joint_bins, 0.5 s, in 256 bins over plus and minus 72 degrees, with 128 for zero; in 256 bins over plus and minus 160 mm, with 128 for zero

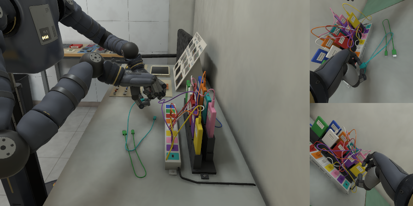R joints 27 39 -53 135 -6 -77 48, 483 -111 939, 45 -4 -89, 86 28 42, 14, tips 17 26 106, 17 68 108, 6 43 75, -10 40 66, -21 39 59. L joints 30 51 -56 124 40 -58 20, 425 128 833, 1 -1 -100, -73 69 -1, 4, tips 18 -33 106, 18 -60 108, 6 -45 63, -10 -43 56, -22 -42 51. Torso joints 704. Base. Camera 517 -775 1265, -5 90 -44, 100 6 1

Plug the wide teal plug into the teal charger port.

140 131 115 130 140 144 104 37 128 128 128 128 128 128 128 128 128 128 128 128 128 128 128 132 119 131 97 221 149 51 0 129 124 125 129 131 126 128 128 128 128 128 128 128 128 128 128 128 128 128
